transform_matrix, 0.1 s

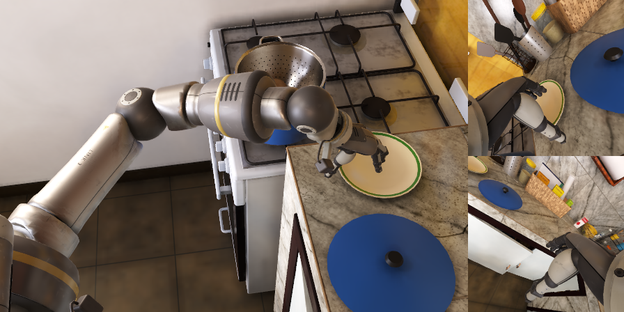R 509 30 1111, 0 0 -100, 100 0 0, 81, tips 13 -10 103, 18 89 104, 3 90 105, -11 90 102, -24 88 86. L 743 481 1008, -2 6 -100, -96 -28 0, 81, tips 12 7 104, 18 -86 105, 3 -86 105, -10 -86 102, -23 -85 88. Camera 613 -87 1761, -10 61 -79, 99 12 -3
right matrix: 0.000 1.000 -0.001 0.509 1.000 0.000 0.001 0.030 0.001 -0.001 -1.000 1.111; gripper: 0.081; thumb: 0.013 -0.010 0.103; index: 0.018 0.089 0.104; middle: 0.003 0.090 0.105; ring: -0.011 0.090 0.102; little: -0.024 0.088 0.086
left matrix: 0.279 -0.960 -0.019 0.743 -0.958 -0.280 0.055 0.481 -0.058 0.003 -0.998 1.008; gripper: 0.081; thumb: 0.012 0.007 0.104; index: 0.018 -0.086 0.105; middle: 0.003 -0.086 0.105; ring: -0.010 -0.086 0.102; little: -0.023 -0.085 0.088

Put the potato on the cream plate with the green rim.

right matrix: 0.000 1.000 0.000 0.509 1.000 0.000 0.000 0.030 0.000 0.000 -1.000 1.112
left matrix: 0.303 -0.953 -0.029 0.720 -0.950 -0.304 0.073 0.529 -0.078 0.005 -0.997 1.008; gripper: 0.080; thumb: 0.012 0.008 0.105; index: 0.018 -0.086 0.106; little: -0.023 -0.085 0.087
